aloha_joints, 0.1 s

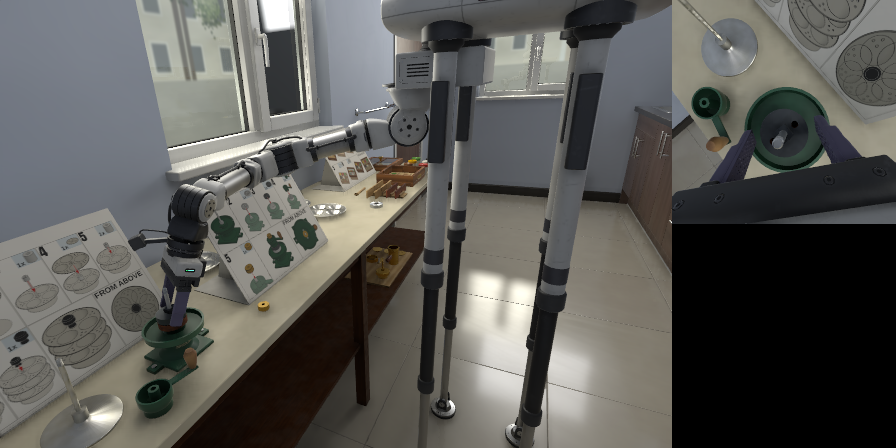R joints -24 78 -89 79 64 -72 -138, 532 613 100, 17 35 -92, 90 -44 0, 74. Torso joints 672. Base. Camera -82 1015 515, 45 -82 -36, -88 -46 -6
[-0.427, 1.368, -1.552, 1.381, 1.110, -1.251, -2.401, 0.68, 0.672, 0.000, 0.000, 0.000]

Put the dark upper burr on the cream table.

[-0.428, 1.368, -1.551, 1.381, 1.110, -1.251, -2.401, 0.31, 0.672, 0.000, 0.000, 0.000]
